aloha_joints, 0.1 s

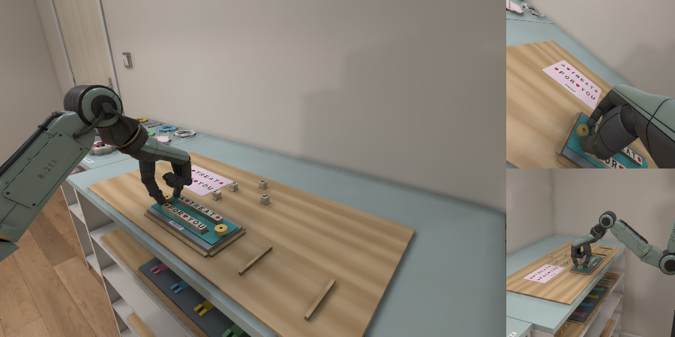R joints -62 3 124 -4 -90 6, 299 422 911, 0 0 -100, 57 82 0, 10, tips 20 36 148, 21 77 150, 7 53 90, -13 48 79. Torso joints 656. Base. Camera 558 -117 1220, -9 91 -40, 100 10 -1
[-1.087, 0.044, 2.172, -0.076, -1.574, 0.100, 0.09, 0.020, 0.036, 0.148, 0.021, 0.077, 0.150, 0.007, 0.053, 0.090, -0.013, 0.048, 0.079, 0.656, 0.000, 0.000, 0.000]

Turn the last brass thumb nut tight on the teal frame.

[-1.114, 0.063, 2.149, -0.095, -1.572, 0.122, 0.00, 0.020, 0.036, 0.148, 0.020, 0.075, 0.150, 0.007, 0.053, 0.090, -0.013, 0.048, 0.080, 0.656, 0.000, 0.000, 0.000]
